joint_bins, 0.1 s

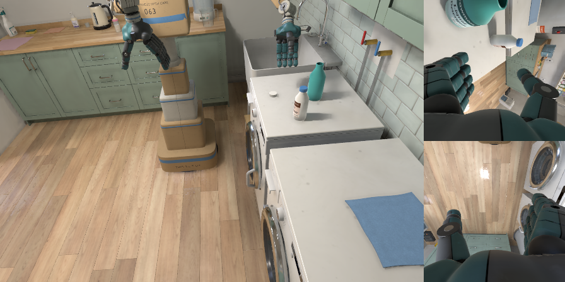R joints 90 -1 24 17 -108 -66, 681 9 1205, 0 0 -100, 0 100 0, 156, tips 0 -96 181, 43 93 184, 14 93 184, -14 93 184, -43 93 184. L joints -21 88 80 -51 29 -51, 484 702 1070, 73 -8 -67, 67 -10 74, 110, tips 0 69 181, 43 -67 184, 14 -67 184, -14 -67 184, -43 -67 184. Torso joints 641. Camera 1801 325 1683, -75 -5 -66, 2 100 -10

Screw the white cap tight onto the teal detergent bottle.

128 128 128 128 128 128 255 128 128 128 128 128 128 128 128 128 128 128 128 128 128 128 126 119 131 136 110 133 183 128 128 128 128 128 128 128 128 128 128 128 128 128 128 128 128
